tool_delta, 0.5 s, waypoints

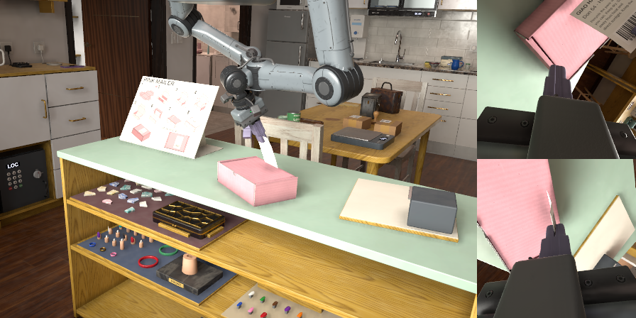R 84 336 1293, 44 86 25, 75 -51 43, 0. L 45 363 1424, -2 83 -55, -25 -54 -80, 0. Base. Camera 509, 1 30 95, 100 -4 0

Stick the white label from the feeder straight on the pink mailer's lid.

R502442526501500500499 L500500500 B500500500
